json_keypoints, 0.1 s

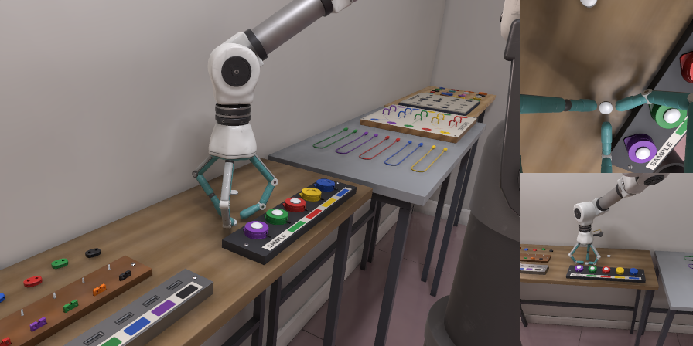R 449 -237 -11, -4 0 -100, -100 3 4, 30, tips 0 -21 167, 18 10 167, -19 11 167. Base. Camera 21 338 374, 51 -78 -35, -82 -56 6
{"arm": {"points": [453.5, -237.1, 108.6, 474.0, -237.9, -12.2, 424.5, -236.6, -10.5], "thumb": [0.0, -21.2, 167.3], "index": [17.9, 10.5, 167.1], "middle": [-18.6, 11.0, 166.9]}, "base": [0.0, 0.0, 0.000]}

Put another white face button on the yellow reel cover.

{"arm": {"points": [453.4, -237.1, 100.3, 474.2, -237.9, -20.5, 424.4, -236.6, -18.8], "thumb": [0.0, -21.3, 167.4], "index": [17.2, 10.1, 166.9], "middle": [-18.8, 11.2, 167.1]}, "base": [0.1, 0.0, 0.000]}
